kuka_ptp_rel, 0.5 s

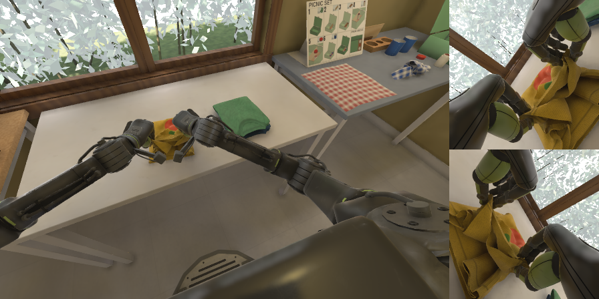R joints 39 21 -50 102 6 -62 23, 577 -48 59, 45 -8 -89, 79 49 36, 2, tips 16 34 123, 21 53 125, 5 48 126, -13 47 122, -28 49 109. L joints 59 37 -77 103 12 -51 53, 582 76 61, 44 -2 -90, -80 45 -40, 1, tips 14 -31 123, 18 -48 125, 5 -47 126, -13 -47 122, -27 -49 109. Torso joints 344. Base. Head -20 52. Camera 93 -25 545, 58 -21 -79, -34 -94 0

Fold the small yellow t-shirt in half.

R: PTP_REL {A1 -2.83, A2 -1.57, A3 -0.82, A4 1.41, A5 -7.41, A6 -0.80, A7 3.08}
R: GRIP(0.0)
L: PTP_REL {A1 -2.69, A2 2.34, A3 0.34, A4 1.50, A5 -4.78, A6 3.79, A7 0.94}
L: GRIP(0.0)
